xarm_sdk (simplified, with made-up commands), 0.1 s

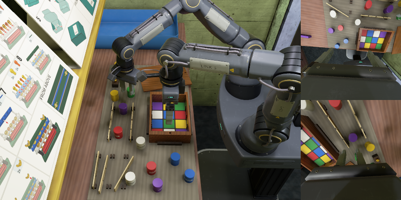R 573 -64 134, -1 0 -100, 90 -44 -1, 30. L 409 177 303, 0 0 -100, 0 -100 0, 110. Base. Camera 453 840 1050, 2 -68 -73, -100 -2 0
right.set_servo_cartesian([572.6, -64.1, 133.9, -179.6, 0.5, 64.2])
right.set_gripper_position(232)
left.set_servo_cartesian([409.0, 176.8, 303.3, -180.0, 0.1, 0.0])
left.set_gripper_position(850)
base.move(0.0, 0.0, 0.0)

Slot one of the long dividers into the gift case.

right.set_servo_cartesian([614.9, -28.9, 106.0, -179.8, -0.1, 79.7])
right.set_gripper_position(113)
left.set_servo_cartesian([409.1, 176.8, 303.2, -180.0, 0.1, 0.0])
base.move(0.0, -0.1, 0.0)
